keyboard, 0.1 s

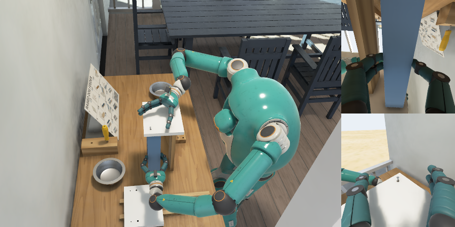R -39 877 904, -55 21 -81, -83 -3 56, 126, tips 0 -75 146, 12 72 148, -12 71 148. L -40 1111 874, -10 -1 99, -99 2 -10, 53, tips 0 35 145, 12 -35 146, -12 -36 146. Base. Camera 1283, 2 68 73, 100 -4 0

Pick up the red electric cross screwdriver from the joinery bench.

R> w3 thumb 0 5 -1 index 0 -5 0 middle 0 -4 0 L> x15
